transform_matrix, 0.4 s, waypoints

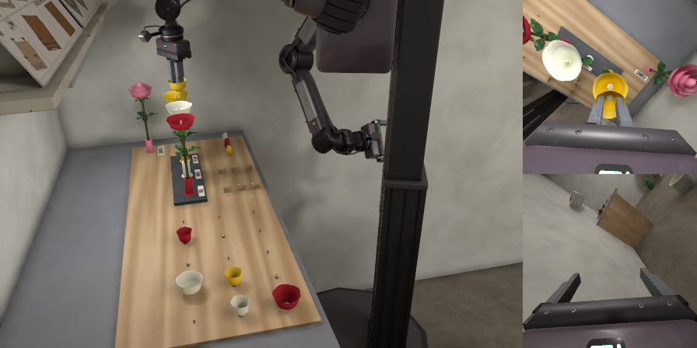R -102 -291 883, -82 -55 -18, -21 58 -79, 110. L 549 -26 1154, 0 0 -100, 80 -60 0, 21. Base. Camera 13 1258 1552, 20 -86 -46, -98 -21 -4
right matrix: -0.532 -0.212 -0.819 -0.102 0.610 0.575 -0.545 -0.291 0.587 -0.790 -0.176 0.883; gripper: 0.110
left matrix: 0.602 0.798 -0.001 0.549 0.798 -0.602 0.002 -0.026 0.001 -0.002 -1.000 1.154; gripper: 0.021
base: 0.000 0.000 0.000

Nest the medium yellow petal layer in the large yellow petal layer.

right matrix: -0.532 -0.212 -0.820 -0.102 0.611 0.574 -0.545 -0.291 0.586 -0.791 -0.176 0.883
left matrix: 0.602 0.798 -0.001 0.554 0.798 -0.602 0.002 -0.018 0.001 -0.003 -1.000 1.153; gripper: 0.022
